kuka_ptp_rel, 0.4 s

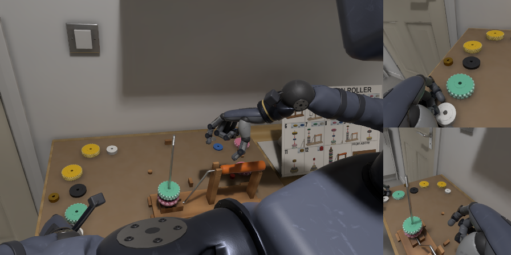R joints 72 50 -74 124 72 -54 53, 443 -41 212, -23 39 -89, 87 50 0, 45, tips 15 6 121, 15 88 122, 6 44 74, -10 40 66, -21 39 59. L joints 56 80 -105 126 -3 -54 143, 421 327 12, 30 -34 -89, -75 -66 0, 27, tips 16 -17 107, 16 -75 108, 6 -44 74, -10 -40 66, -22 -39 59. Torso joints 704. Base. Camera -45 266 670, 74 -33 -58, -33 -94 11

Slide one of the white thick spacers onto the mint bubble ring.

R: PTP_REL {A1 -0.01, A2 0.00, A3 0.00, A4 -0.05, A5 0.03, A6 0.02, A7 -0.06}
L: PTP_REL {A1 -0.16, A2 -0.44, A3 0.03, A4 -0.39, A5 -0.10, A6 -0.05, A7 0.17}
L: SET_thumb({thumb_x 0.9, thumb_y 0.1, thumb_z -0.5})
L: SET_ring({ring_x -0.1, ring_y 0.8, ring_z 0.4})
